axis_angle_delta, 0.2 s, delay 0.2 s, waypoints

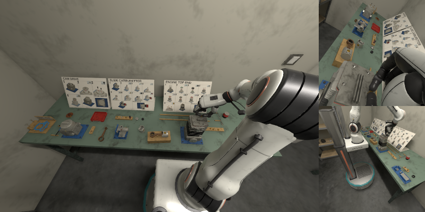R 457 -104 1033, 0 7 -100, 19 98 7, 0, tips 24 53 154, 26 78 157, 9 64 89, -14 60 80, -31 59 72. Base. Head 3 49. Camera 19 160 1634, 65 3 -76, 5 -100 0

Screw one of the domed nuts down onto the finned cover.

position: -0.1 0.0 0.0; rotation: 0.00 0.00 -1.00 2.8; gripper: 0.0; thumb: 0.4 1.8 -0.9; index: 0.4 -1.8 -1.1; middle: 0.0 0.0 0.0; ring: -0.1 0.1 -0.1; little: 0.1 -0.1 0.1
base: 0.0 0.0 0.0
